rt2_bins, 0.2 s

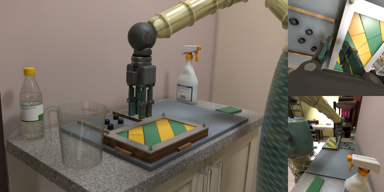R 556 172 82, -1 0 -100, -97 -23 1, 32. Camera -199 655 339, 81 -54 -23, -54 -84 3

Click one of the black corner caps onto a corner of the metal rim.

0 153 132 133 129 128 116 181
